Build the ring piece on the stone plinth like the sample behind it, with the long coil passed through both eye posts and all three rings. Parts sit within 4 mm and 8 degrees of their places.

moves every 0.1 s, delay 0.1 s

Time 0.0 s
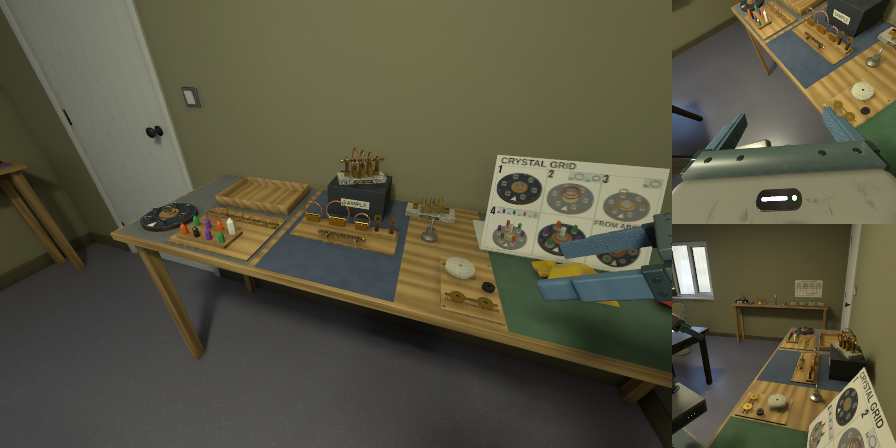C532 R561551307445567550573510568110e539528210

hold
R500498500
R500495500e500495500
R500490500e500489500
R500484500e500483500
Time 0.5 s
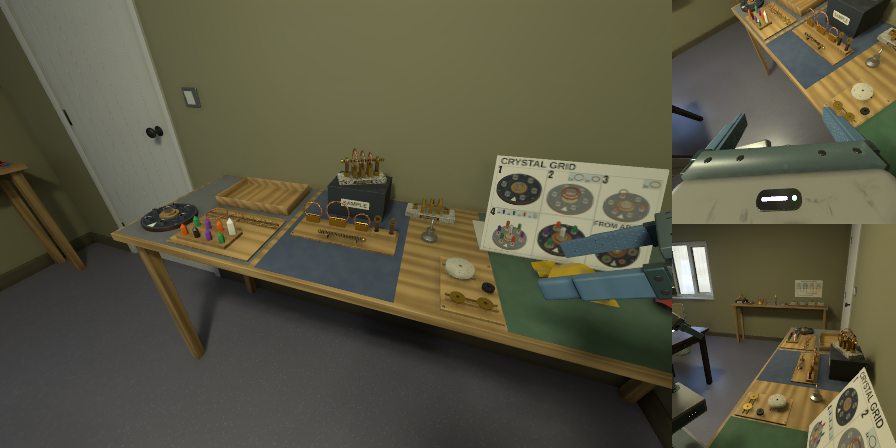C532 R561550307444567550573510568110e539529210

R500479500e500480500
R500474500e500478501
R500474500e500478501
R500476500e500478500
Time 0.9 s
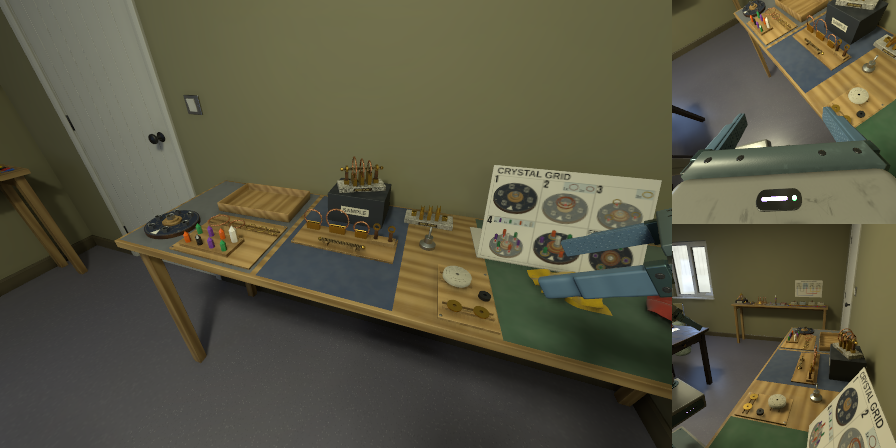C532 R561549307445567550573510568110e539529210

R500477500e501478500
R500479500e500478500
R500479500e500478500
R500478500e500478500
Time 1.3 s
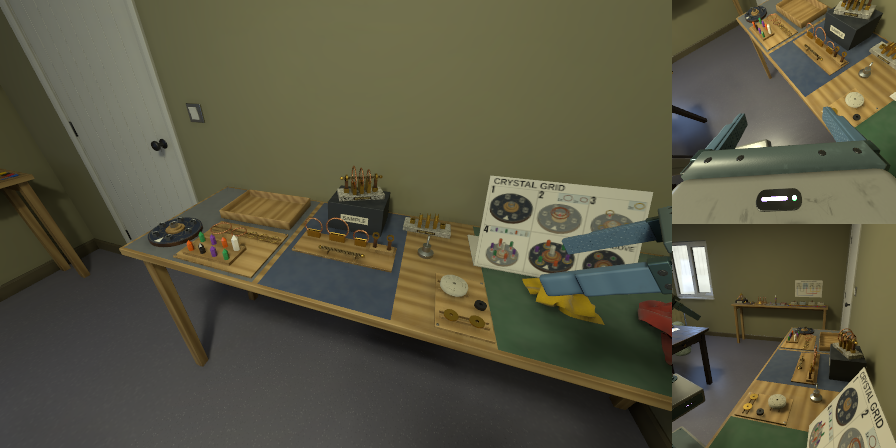C532 R561549307445567550573510568110e539529210

R500478500e500478500
R500479500e500478500
R500478500e500478500
R500478500e500478500
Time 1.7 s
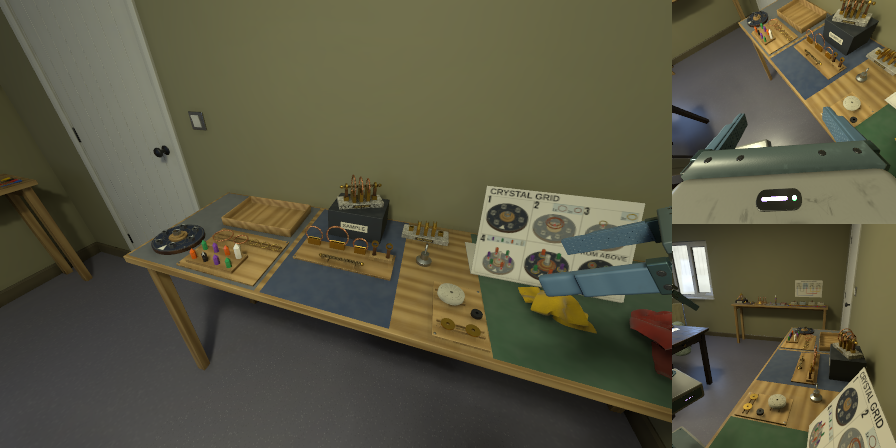C532 R561549307444567550573510568110e539529210

R500478500e500478500
R500479500e500478500
R500478500e500478500
R500478500e500478500
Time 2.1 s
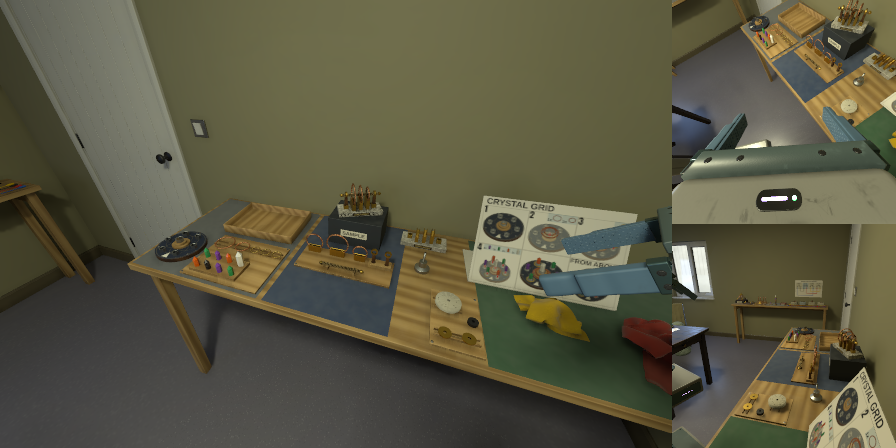C532 R561549307444567550573510568110e539529210

R500479500e500478500
R500478500e500478500
R501478500e500478500
R500478500e500478500
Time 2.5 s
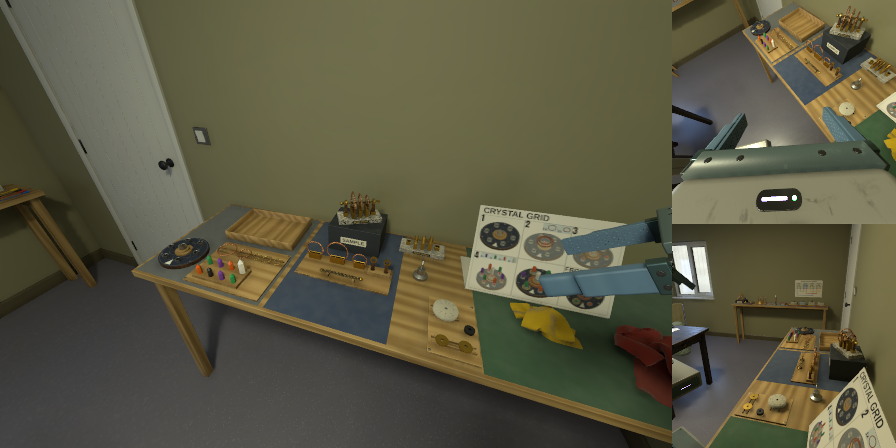C532 R561549307445567550573510568110e539529210

R500481500e500478499
R500485500e499479499
R500490499e499485499
hold
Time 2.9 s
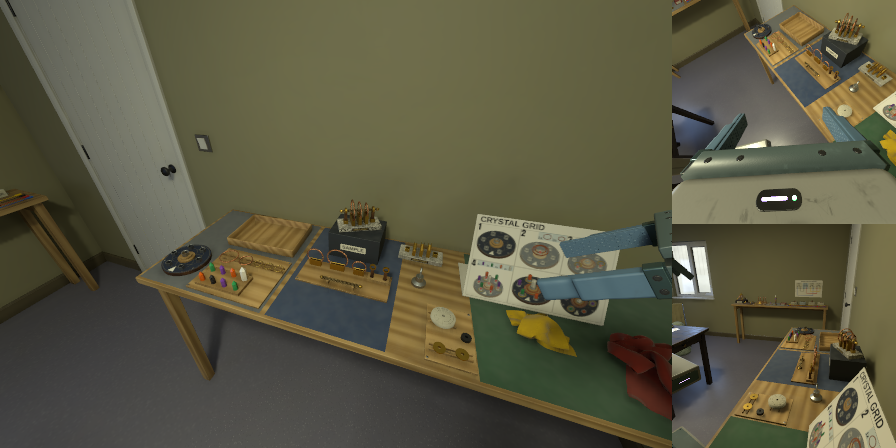C532 R561551307444567550573510568110e539529210

hold
hold
hold
hold
B502500504
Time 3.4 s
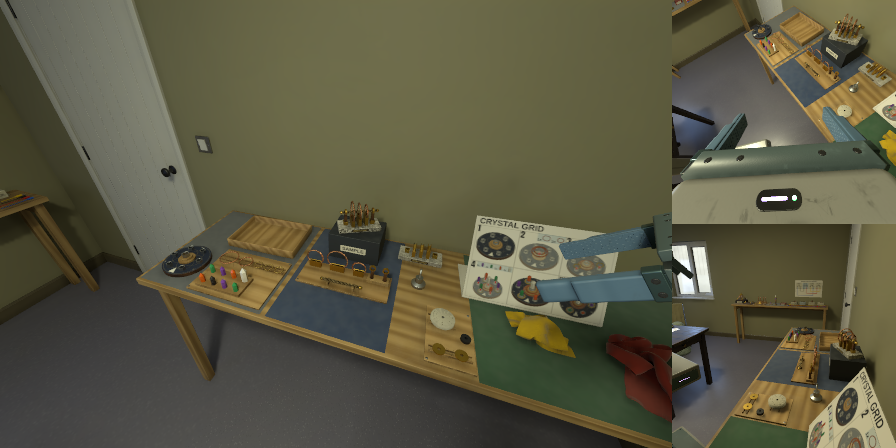C532 R561551307444567550573510568110e539528210

B508500514
B516500530
R501500502 B525501546
B532502560
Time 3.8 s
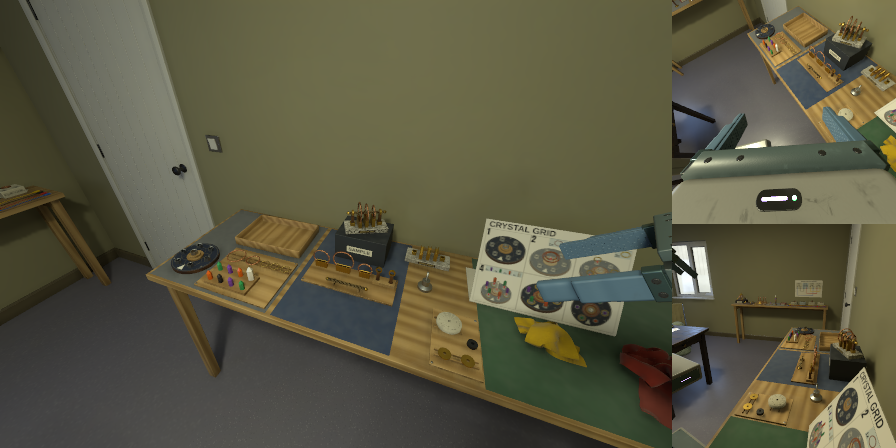C532 R561551307445567550573510568110e538528209

B538502569
R499500501 B541503574
B542503576
B541503576
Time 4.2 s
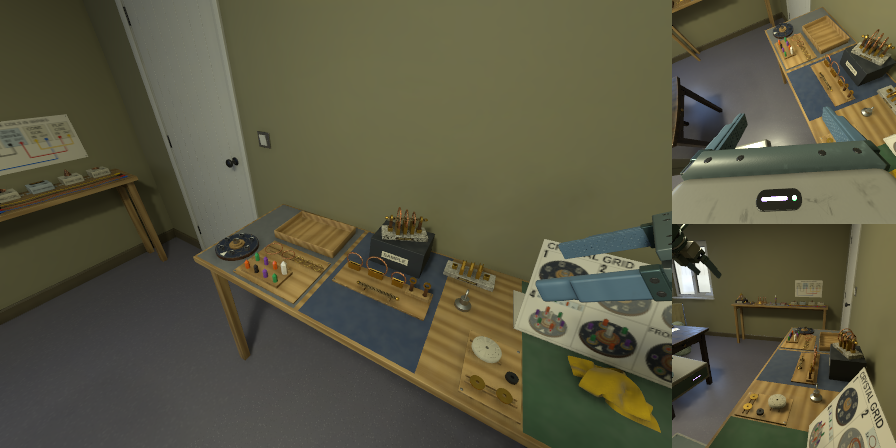C532 R561551307444567550573510568110e537528208

B539503569
B535502562
B528502550
R500499499 B520501536
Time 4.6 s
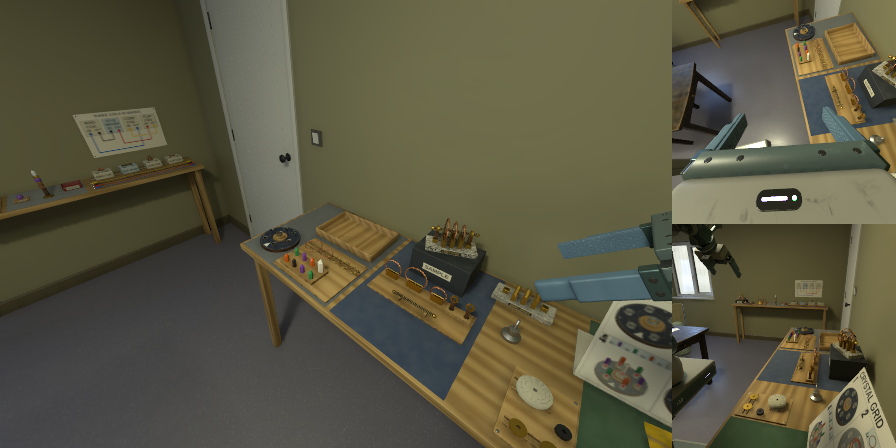C532 R561551307444567550573510568110e538528208

B511501520
hold
R501500499
hold
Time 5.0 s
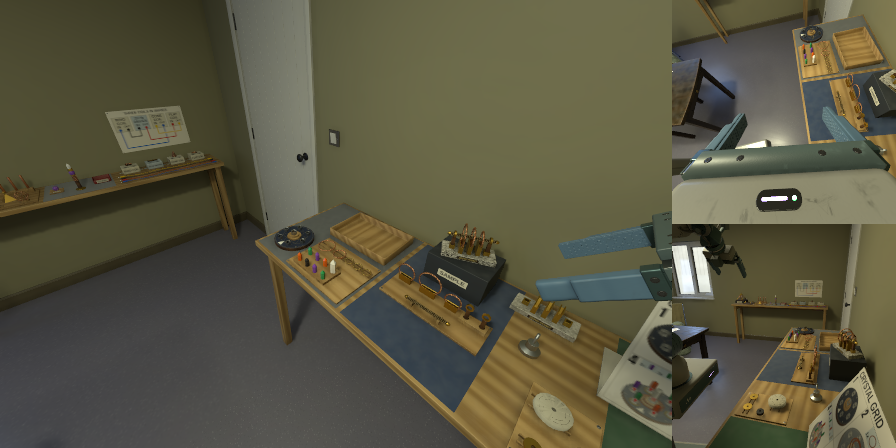C532 R561551307444567550573510568110e539528210

hold
hold
hold
R504500507501501501500 B500500500
R509501517503503501500
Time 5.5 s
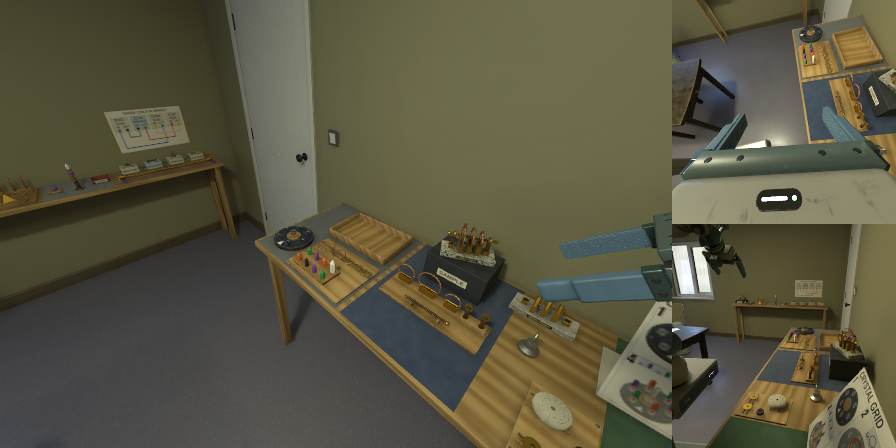C532 R561551307445567550573510568110e539528210

R515502530505506502500
R519502539506507503497
R524503547508509503500
R528504552509510503500
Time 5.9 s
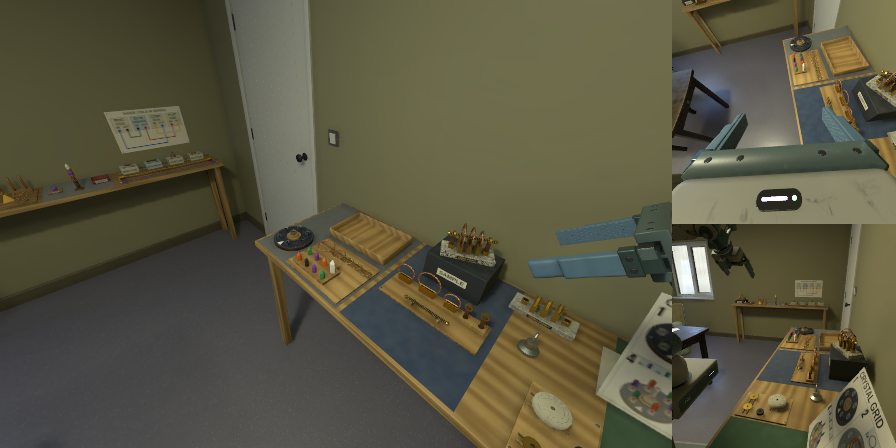C532 R566551318446562557577509563107e543527216

R529505553509511502500
R530505552509511502500
R530506552509512502500
R532508551509513501496
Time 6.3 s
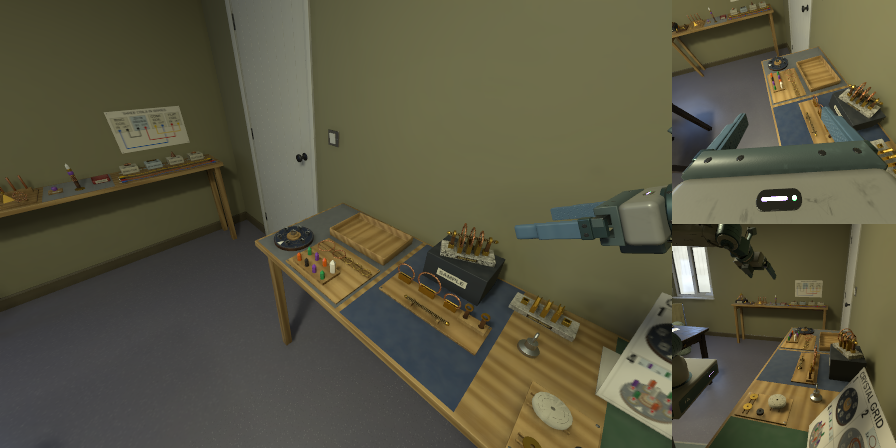C532 R578553339453552571585505552107e550525228

R533510550508513501500
R534511548508513501496
R535514546507514501500
R537516544506515501500
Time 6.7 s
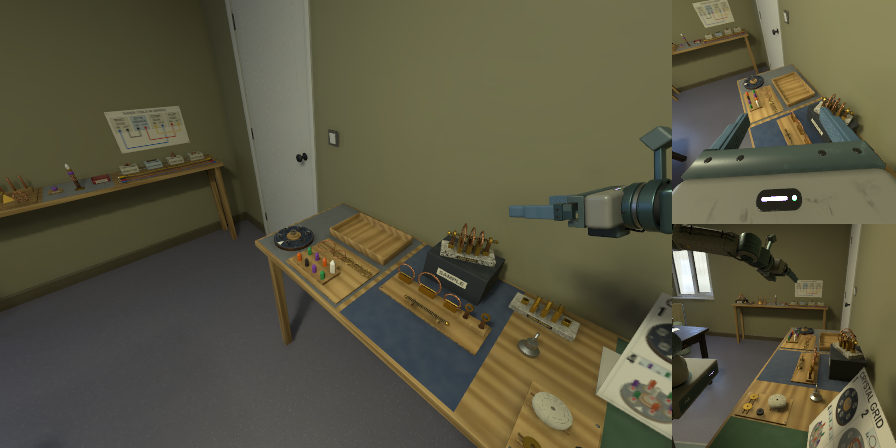C532 R591557359466543584593502537102e557526241

R538520541505515501500
R540523538504515501497
R540527534502516502500
R541530531501516502500
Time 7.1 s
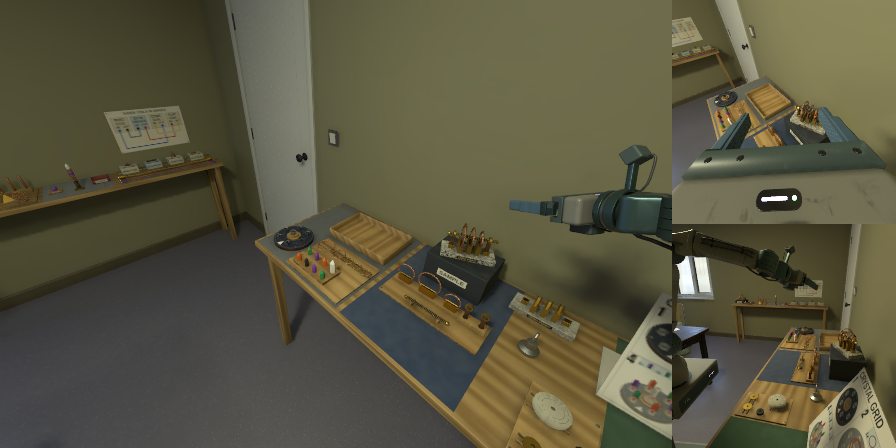C532 R606566377483537591598502518099e564529253

R540534527500516501500
R540538524499517501497
R539540520498517501500
R538543516497516502500
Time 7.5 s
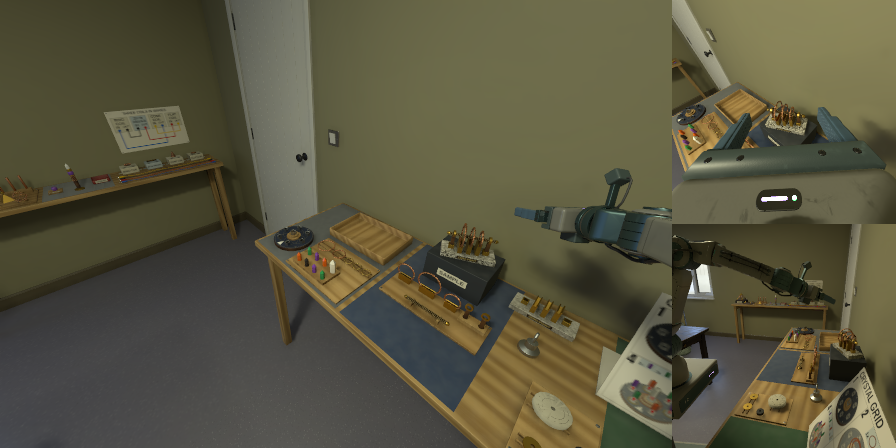C532 R623579388503537593600504495096e570534265

R537546512496516502500
R536547509495516502497
R533549506494516502500e508518527
R531551503494516503500e506519527
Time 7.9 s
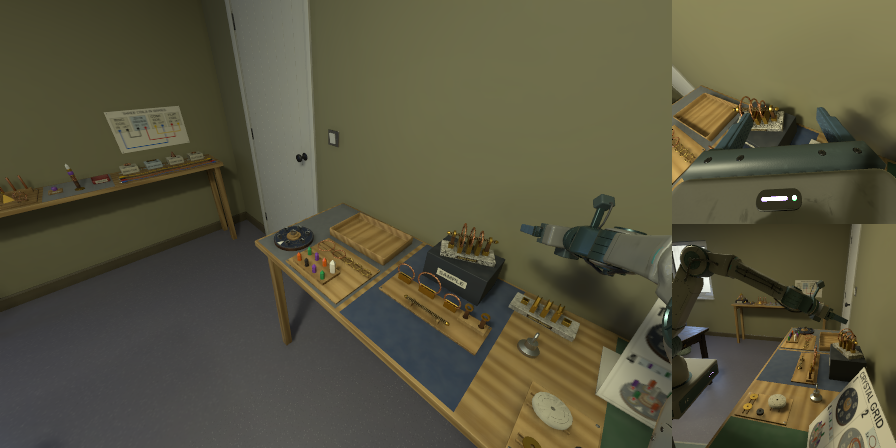C532 R638598394523542588596506473093e576541276

R528552499493516503500
R526552496492515503500
R522548494492513502500
R519544494493512502500e518518511
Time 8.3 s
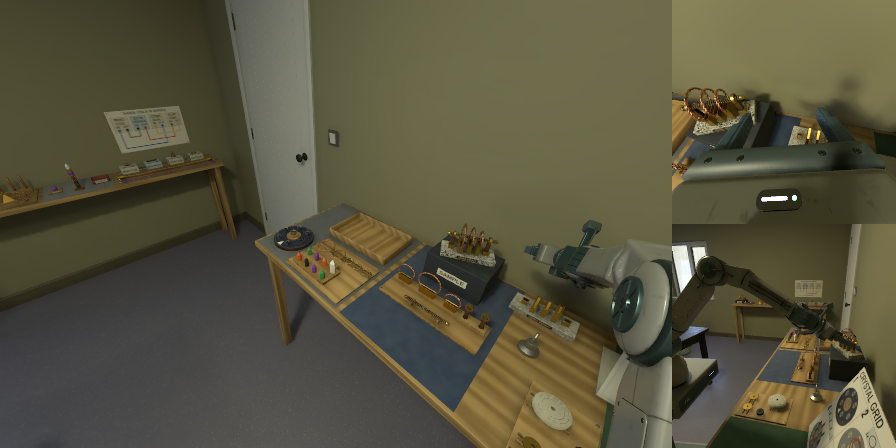C532 R650620394539552576587506452093e579549286

R516544492492511503497e534518500
R518549489492512504500e539521499
R518551488492512505500e531525505
R514550489492512505500e522526510
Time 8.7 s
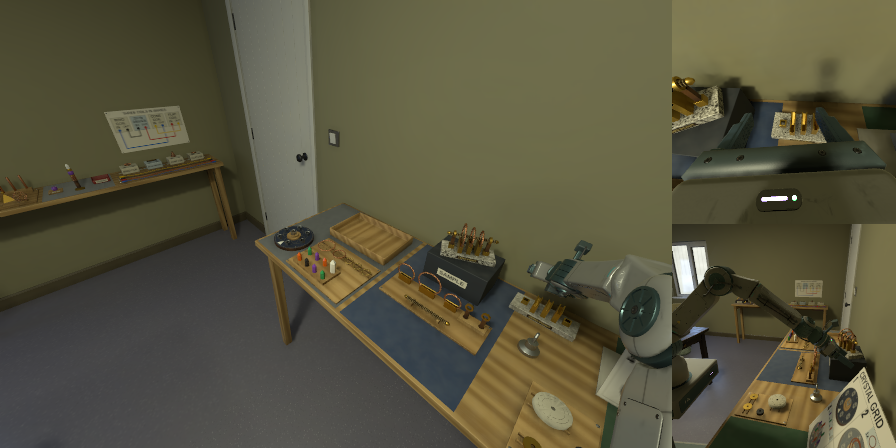C532 R657639391548562562578503437090e590557289

R510542490492510504500
R508530492494507503500
R505519495497504502500
R502508497499502501500
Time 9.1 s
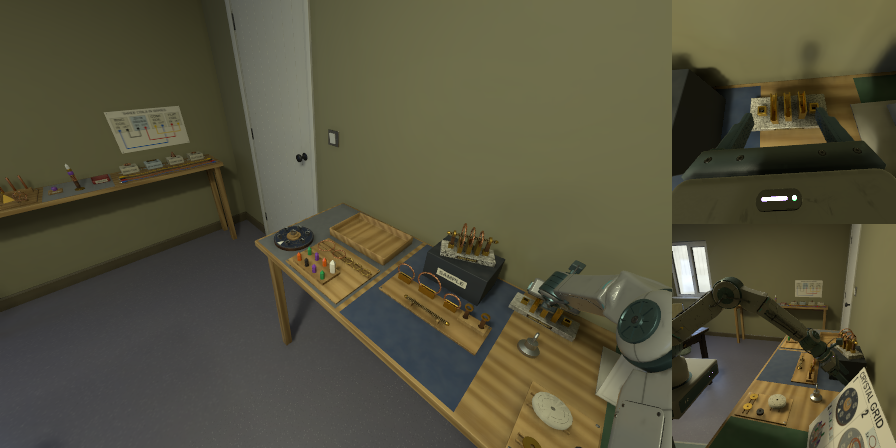C532 R662656387552571548568500427090e598566292

hold
R500499500
hold
hold
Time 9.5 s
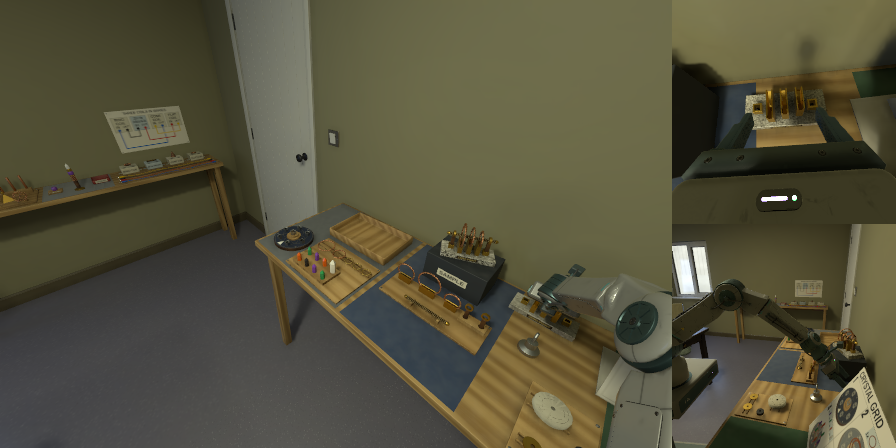C532 R663658386552571547567500425090e599568293

hold
hold
R503506503
R507512506501500500496
R511519509
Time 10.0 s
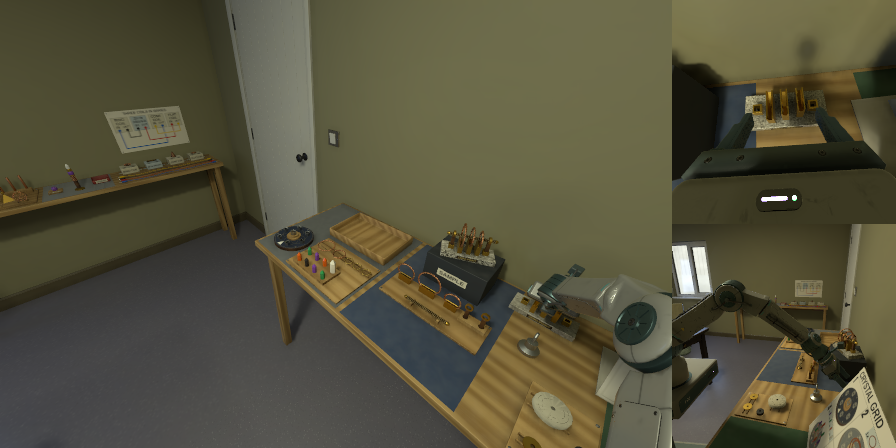C532 R664660387552571547567500425090e599568293

R513520511501499501500
R512519512
R512516511
R509513509
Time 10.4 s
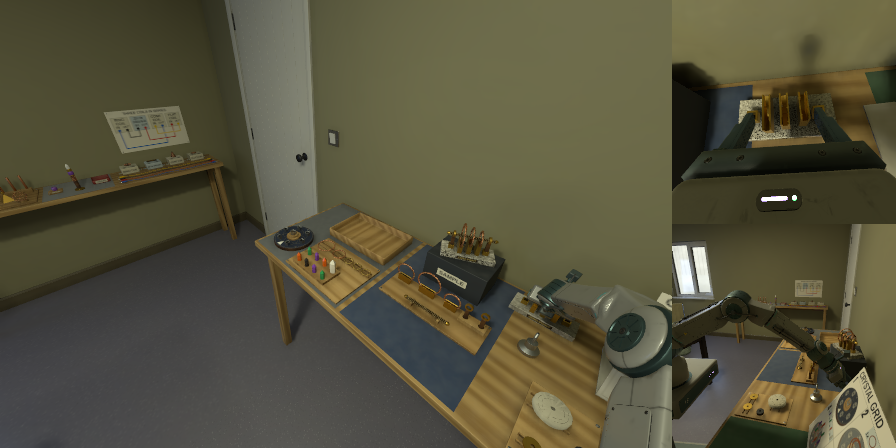C532 R668667391551572548567502426086e604577296

R507511507
R505506504
R502502502
hold
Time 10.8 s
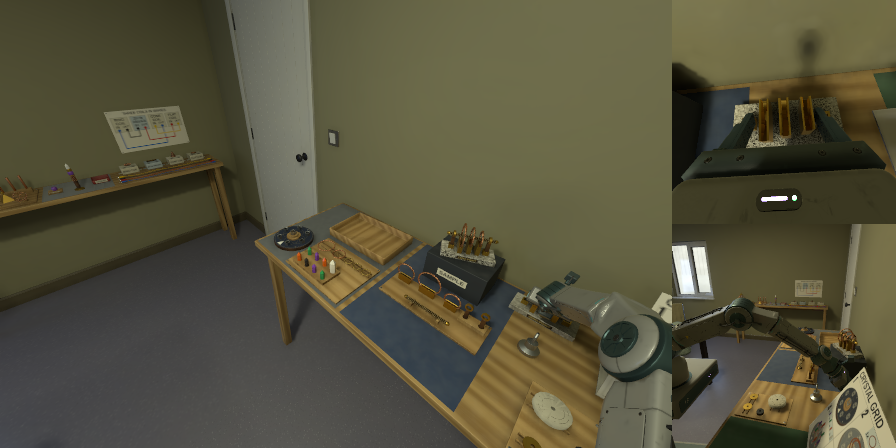C532 R671671393551571548567502426086e607584297

hold
R500500500500500500460
R500500500500500500460
R500500500500500500460
R499500501500500500490
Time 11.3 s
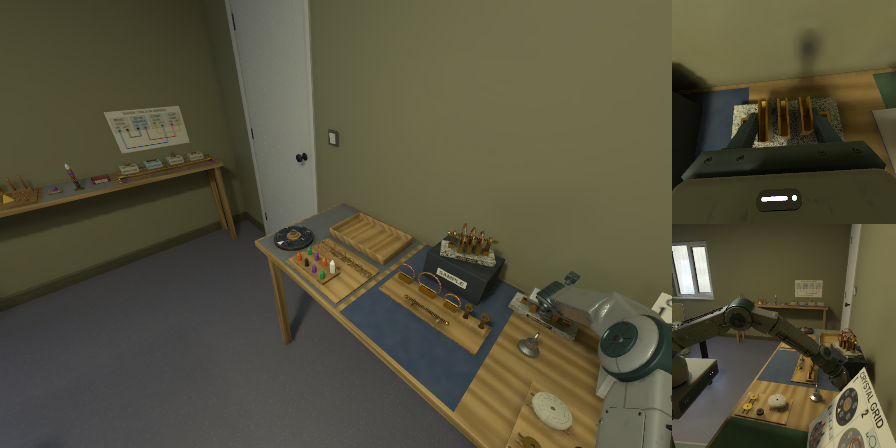C532 R671671393551571548567501426072e607584297

R499500501500500500490
R499500500500500500490
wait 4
R499494501
R499488501
R500479500
R501473499
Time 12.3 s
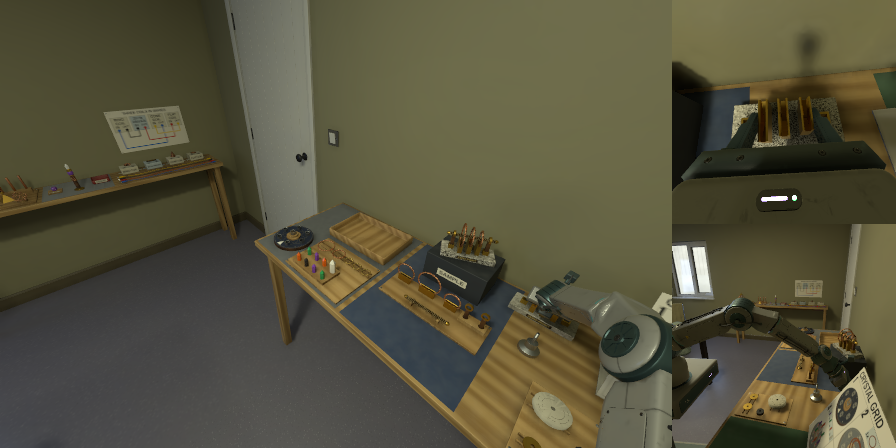C532 R670671393551572547567501426072e607584296

R501473498
R499480500
R499488500
hold
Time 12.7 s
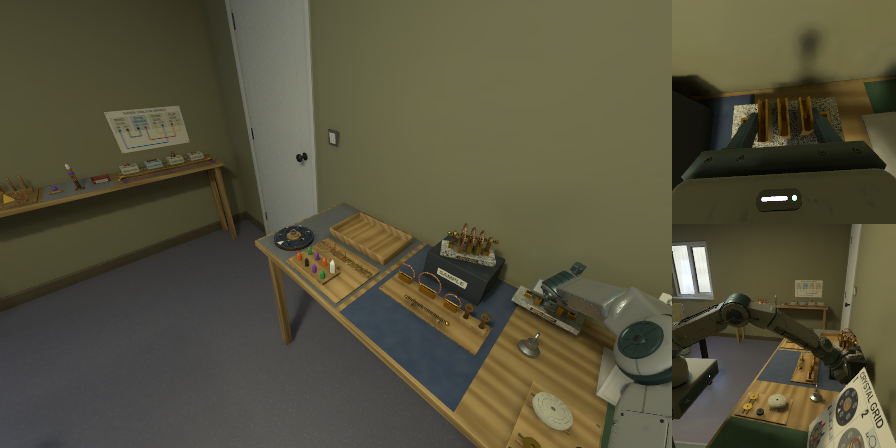C532 R671662393551572547567501426072e607580294

hold
R500496499501500499500
hold
hold
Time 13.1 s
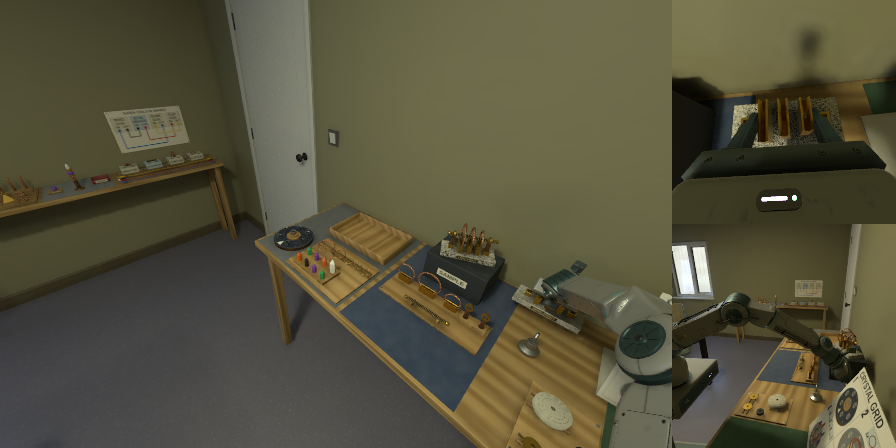C532 R671661393551572548567502426072e607579294

hold
R499489499
R499479499
R499467499
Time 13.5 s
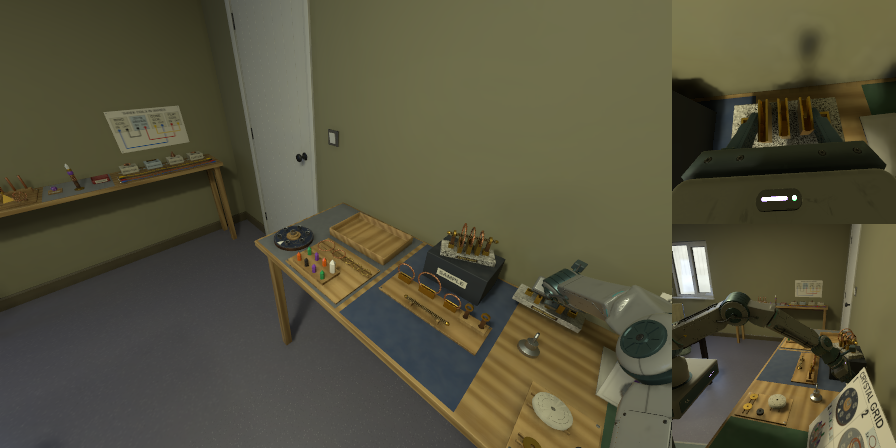C532 R671659393551571548567502426072e607579293

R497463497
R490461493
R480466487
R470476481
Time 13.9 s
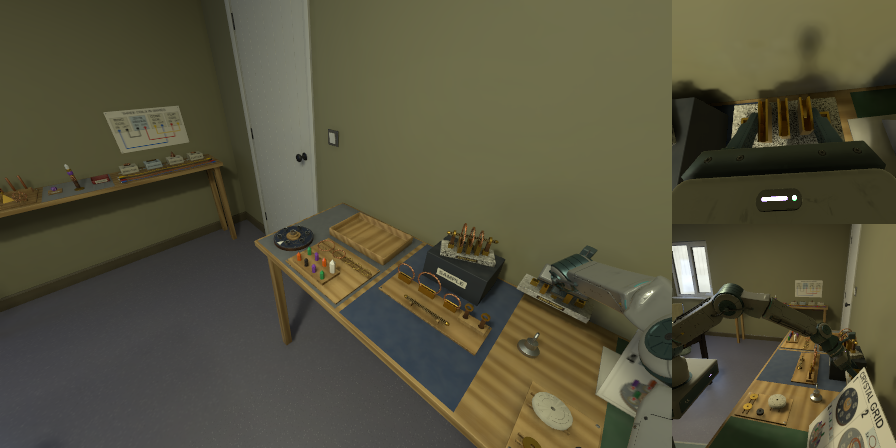C532 R668646391551571548567502426072e606572289

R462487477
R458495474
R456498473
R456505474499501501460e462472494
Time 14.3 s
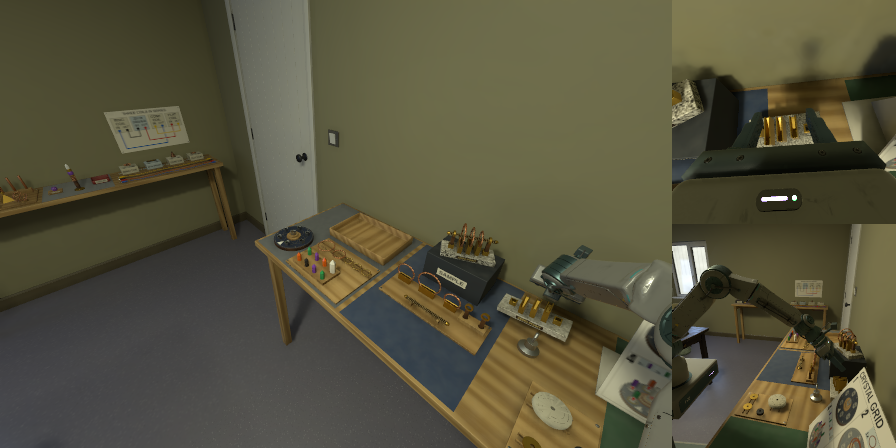C532 R653640383552570549567502426062e596556284

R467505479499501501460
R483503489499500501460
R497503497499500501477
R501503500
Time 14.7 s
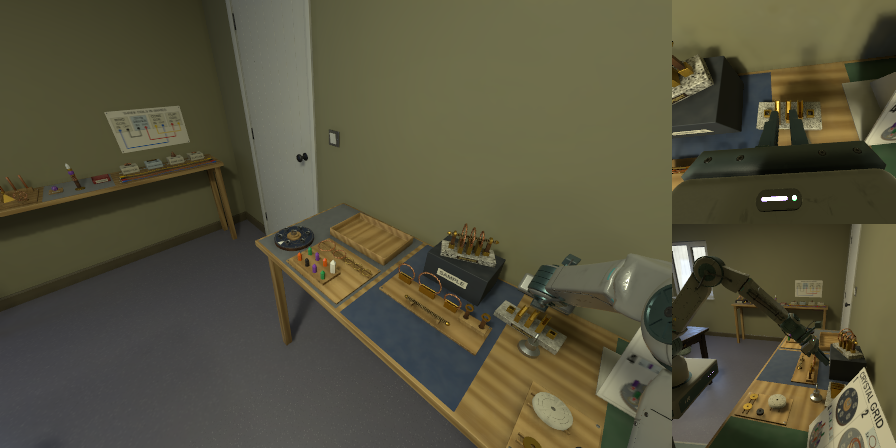C532 R643641376551571548567502426001e584548282

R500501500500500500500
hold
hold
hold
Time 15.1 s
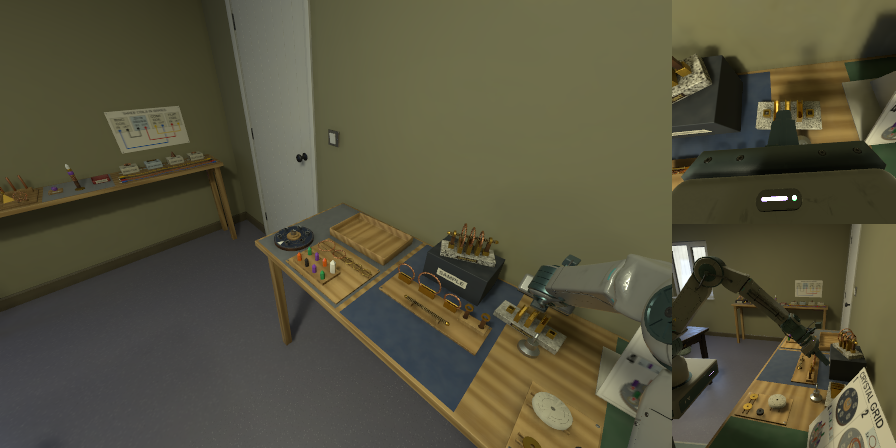C532 R643642376551571548567502426000e584548282

R502504501498501502514
R503509502497502503537
R505515503495502505500
R505517504495502507526
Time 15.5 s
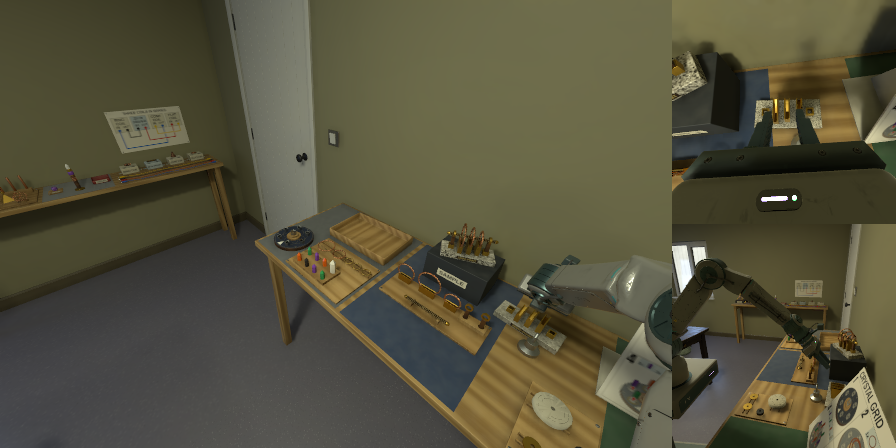C532 R643644377550574545566501424037e587550282

R505519504494503508500
R506519504494503507520
R505521505494502507500
R507522505495502506507
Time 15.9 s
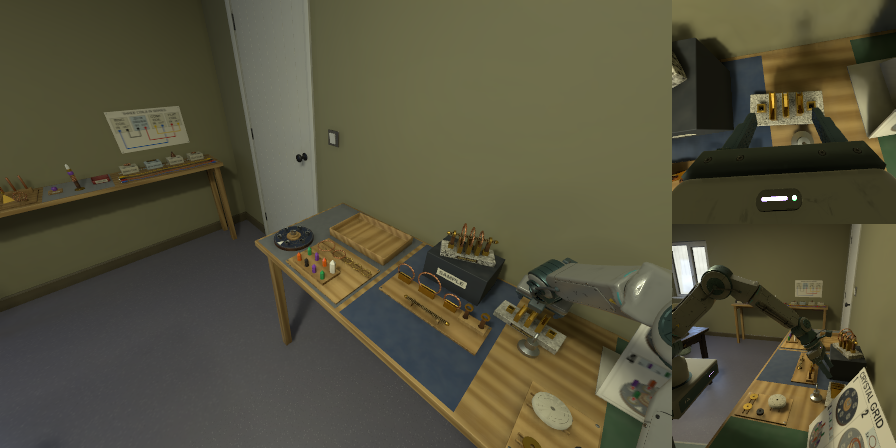C532 R645652378544582536563501422079e596557284

R508524506496502505500
R508524507497502503500
R507523506
R507521506
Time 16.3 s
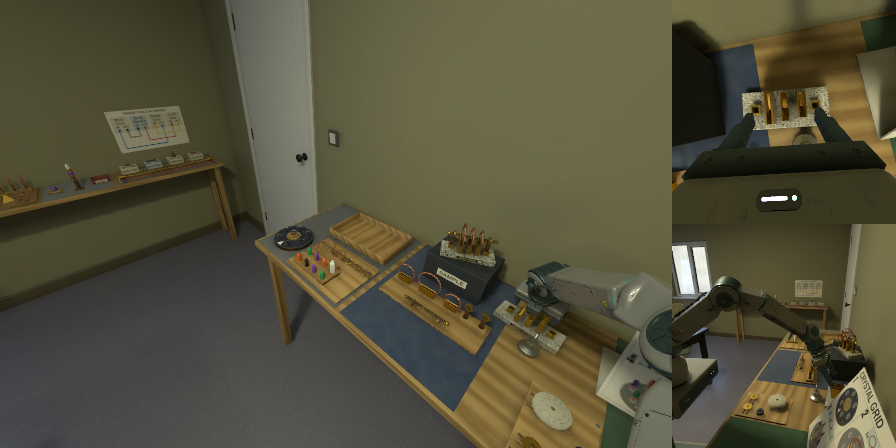C532 R649662381539587530560501420087e602566288

R507518506
R507516506
R507514505
R506512504
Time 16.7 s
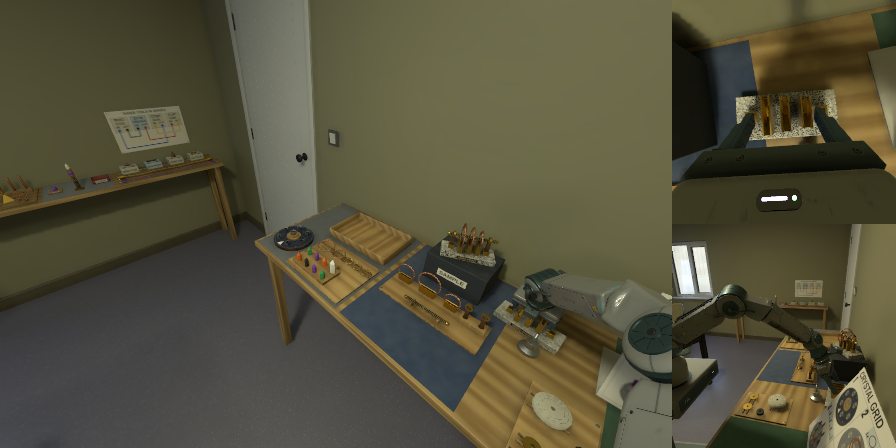C532 R651669383539587530560501420087e605573292

R503507502
hold
hold
R500500500
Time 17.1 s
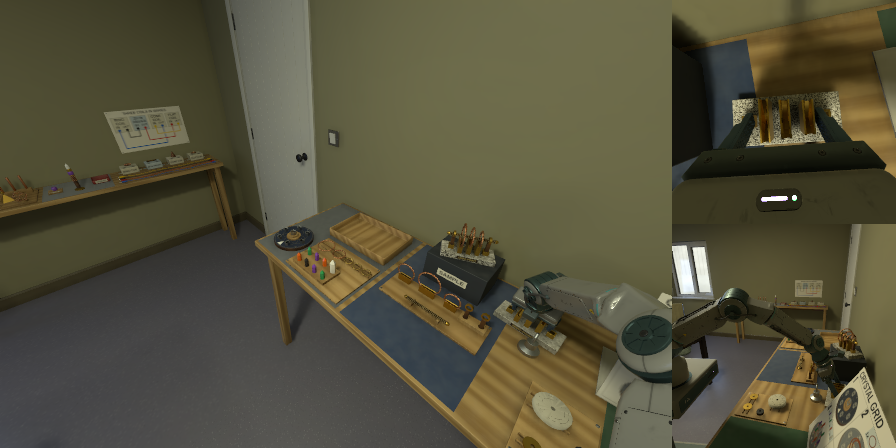C532 R653672384539587530560501420087e606576293

R501500500500500500460
R500500500500500500460
R500500500500500500460
R499500501500500501490
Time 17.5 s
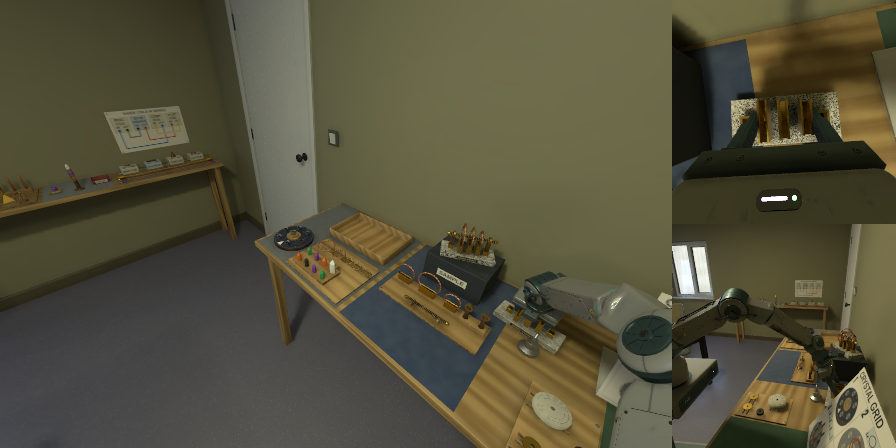C532 R653672384539587530560501420072e606576293

R499500501500500501490
R499500500501500500490
hold
R500500501500500501500
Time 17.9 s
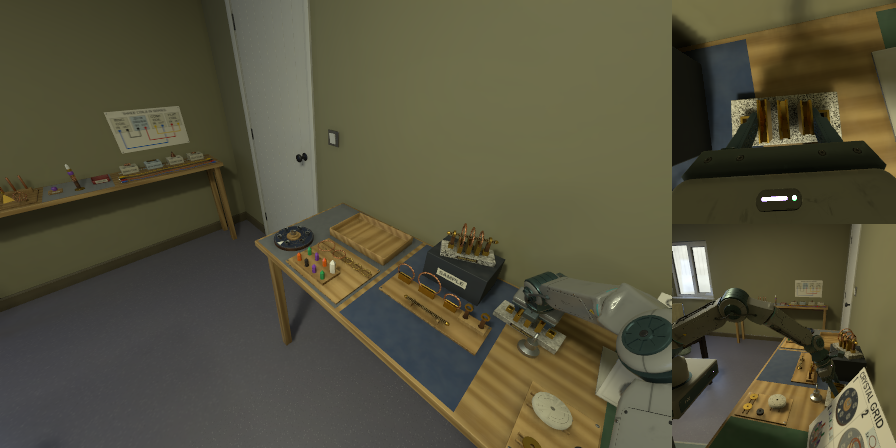C532 R653672384539587530560501420072e606576293

hold
hold
hold
R499493501
R499486501
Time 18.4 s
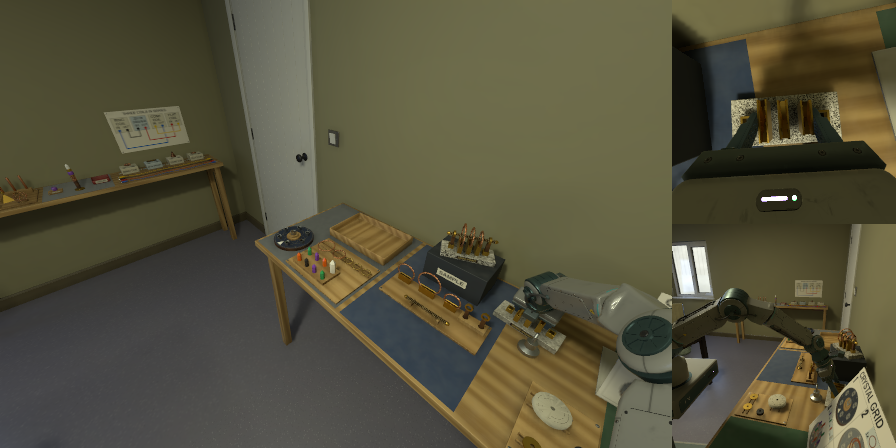C532 R653672384539587530560501420072e606576293

R500475501
R501468499
R500462499
R499461499
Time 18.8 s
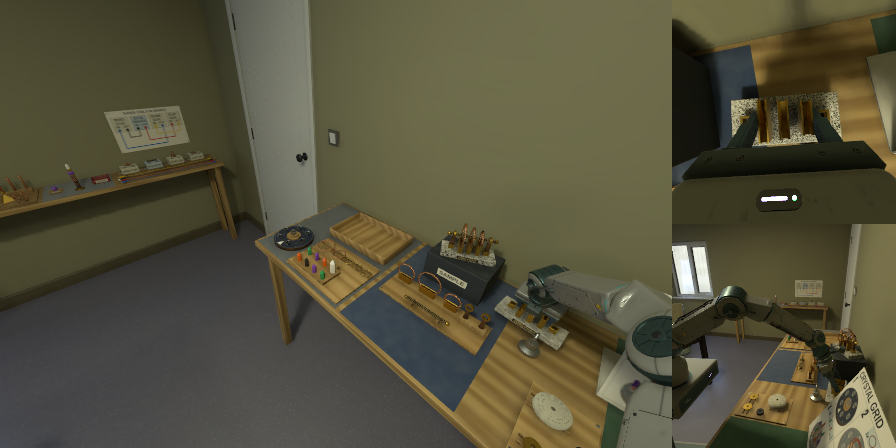C532 R653665384538587530560501420072e606573291

R499461499
R500465499
R500470500
R499477500
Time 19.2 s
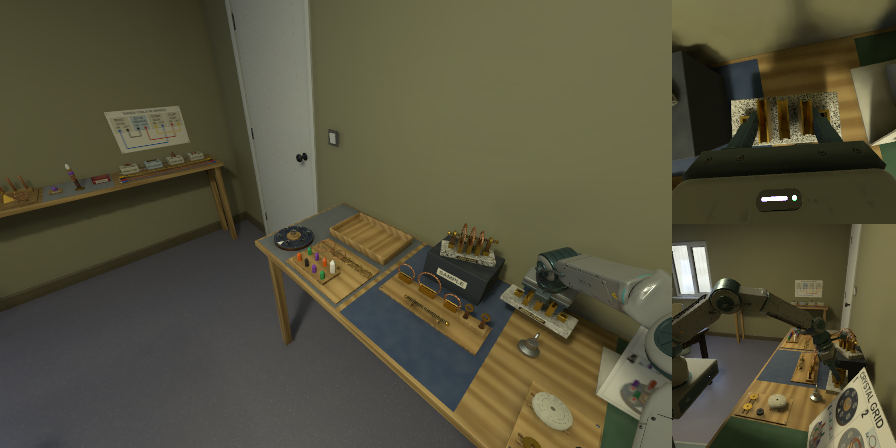C532 R652651384538587530560501420072e604568287

hold
R499493499
R499497499
hold
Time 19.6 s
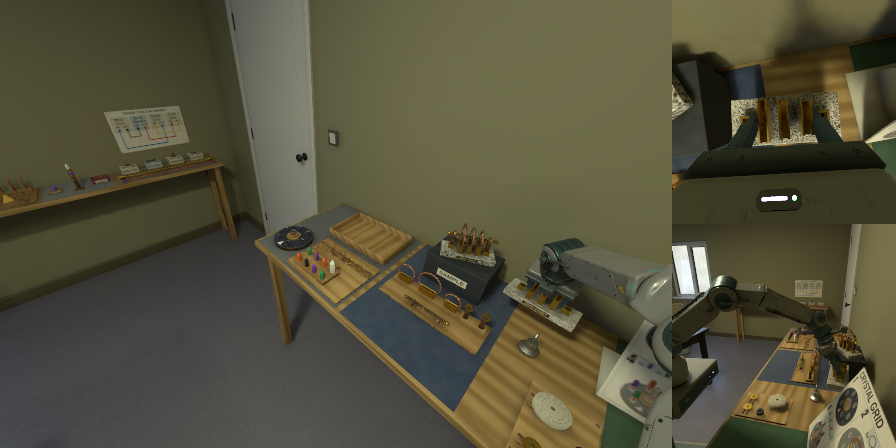C532 R652646384538587530560501420072e604566286

hold
R493497496
R485497491501499499500
R474496486
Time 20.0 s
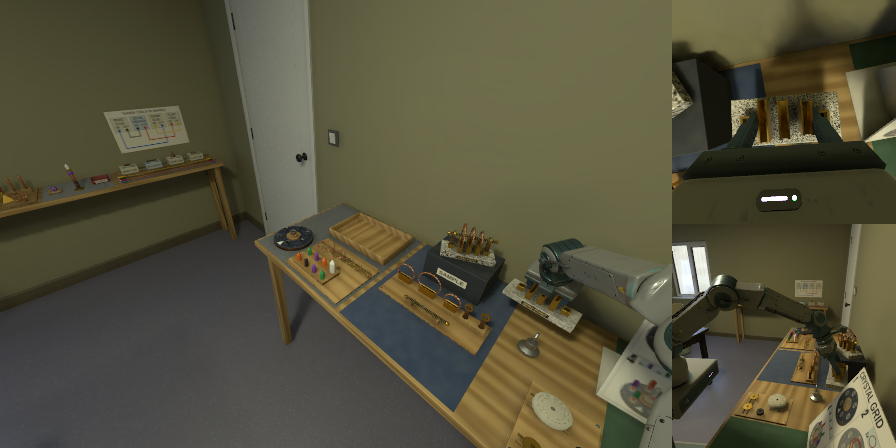C532 R651646383538587530560501420072e603565285

R468495483
R465496482500499500500
R465496481
R465496481500499500500
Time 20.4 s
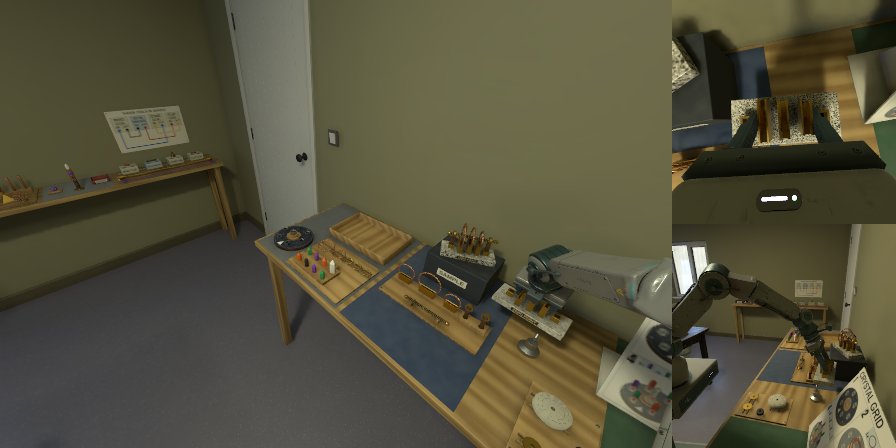C532 R638645376538587532562502421072e598556281

R464496482500499500500
R464497484
R463497485500499500500
R462497488
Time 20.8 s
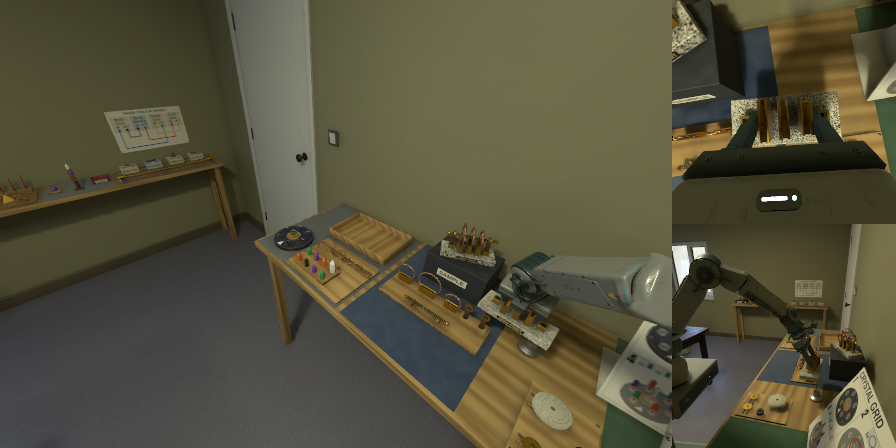C532 R624645370538587532563501422072e589548277

R461498490500498499500
R461498493
R460499495500499500500
R461498496501499500500
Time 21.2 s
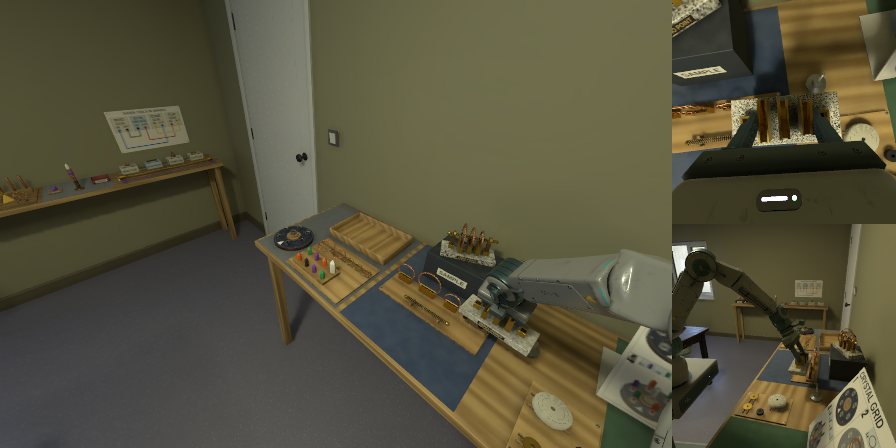C532 R608645366538587533564501423072e581543275

R461499495
R461498496500498500500
R460499496
R461500496500499500500
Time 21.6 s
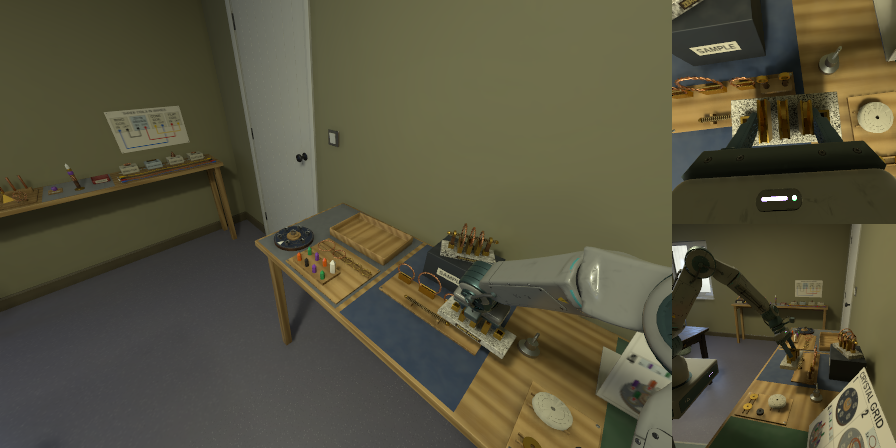C532 R592646364537587533566501425072e574540275

R462502496501499500500
R465507495
R469513495500499500500
R476520494
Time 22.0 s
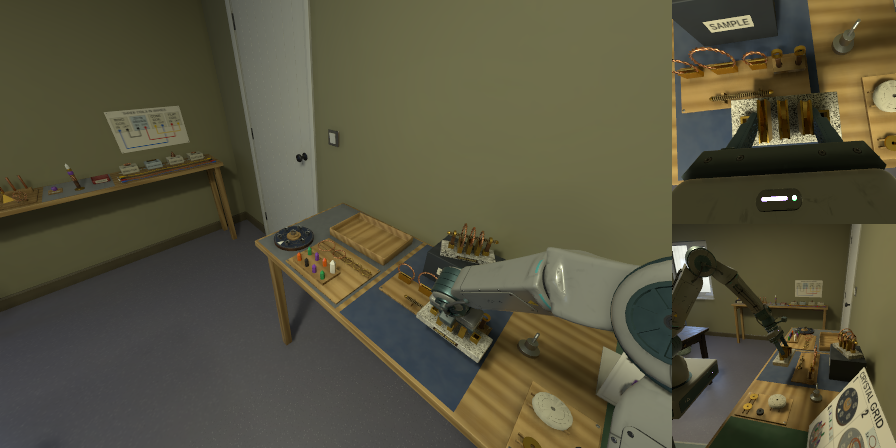C532 R577649363536587534566502425072e568539276

R482525495500499500500
R489528494e491510518
R493528495
R494527494
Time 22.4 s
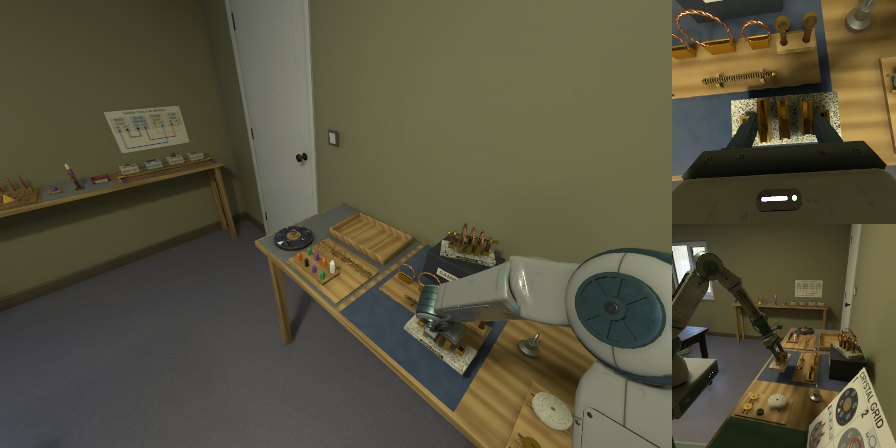C532 R571660361536587534567502426072e564542283

R495525495
R497519496
R499512497
R499506498
